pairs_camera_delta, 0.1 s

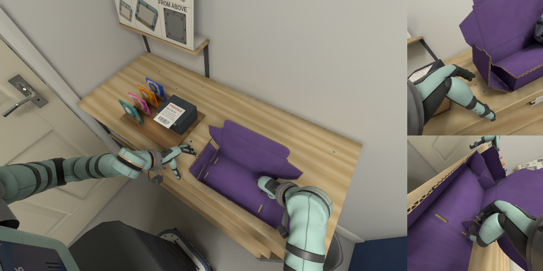R 198 172 613, 24 38 89, -67 -61 44, 0, tips 16 32 90, 16 43 92, 6 37 53. L -61 100 663, 47 57 67, -50 80 -33, 81, tips 13 9 104, 17 -88 104, 4 -89 105. Base. Camera 646, -6 -54 -84

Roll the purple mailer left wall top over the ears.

R: position x=+0 y=+0 z=+1 rotation rx=+0.1 ry=+0.0 rz=+0.0 thumb thumb_x=+2 thumb_y=+18 thumb_z=-12 index index_x=+4 index_y=-18 index_z=-15 | L: position x=+0 y=+0 z=+0 rotation rx=-0.1 ry=+0.0 rz=+0.0 thumb thumb_x=+0 thumb_y=-1 thumb_z=+1 index index_x=+0 index_y=+0 index_z=+0 middle middle_x=+0 middle_y=+0 middle_z=+0 | base forward=+0 left=+0 turn_left=+0.0
